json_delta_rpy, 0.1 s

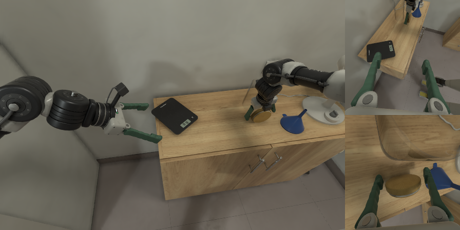R 648 -551 48, 17 -34 -93, 0 -94 34, 122. L 502 14 272, 25 -71 -65, -97 -24 -10, 124. Camera 152 -11 731, 63 -9 -77, -15 -99 0

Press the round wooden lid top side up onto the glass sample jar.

{"right": {"grip": 0.66}}
